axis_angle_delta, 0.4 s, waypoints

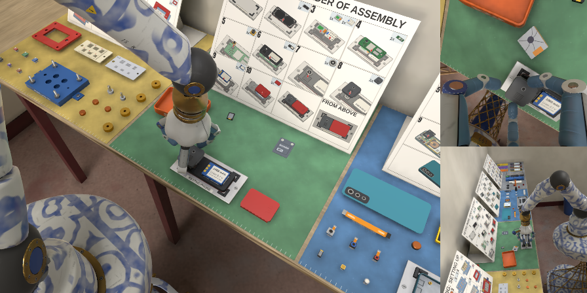R 412 69 44, -2 18 -98, 11 -98 -18, 50, tips 0 -31 134, 30 16 135, -30 16 135. Base. Camera 141 -272 647, 44 39 -81, 65 -76 -1

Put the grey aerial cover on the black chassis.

position: 0.1 -0.8 -0.6; rotation: -0.64 0.23 0.73 0.4; gripper: 3.5; thumb: 0.0 0.0 0.0; index: -0.4 0.0 -0.1; middle: 0.4 -0.1 -0.1
base: 0.0 0.0 0.0
